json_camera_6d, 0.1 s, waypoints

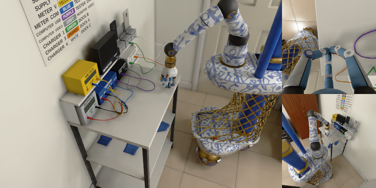R 166 -50 1373, 3 73 68, -64 -51 57, 3, tips 0 -7 145, 10 4 146, -10 4 146. Base. Camera 1749, -4 -74 -67
{"arm": {"position": [0.166, -0.050, 1.373], "rotation": [-0.768, 0.453, -0.454, -0.640, -0.510, 0.575], "gripper": 0.003, "thumb": [0.000, -0.007, 0.145], "index": [0.010, 0.004, 0.146], "middle": [-0.010, 0.004, 0.146]}, "base": [0.000, 0.000, 0.000]}

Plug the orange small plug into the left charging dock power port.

{"arm": {"position": [0.201, -0.041, 1.371], "rotation": [-0.430, 0.623, -0.653, -0.902, -0.271, 0.336], "gripper": 0.000, "thumb": [0.000, -0.007, 0.144], "index": [0.005, 0.002, 0.143], "middle": [-0.005, 0.003, 0.143]}, "base": [0.000, 0.000, -0.001]}
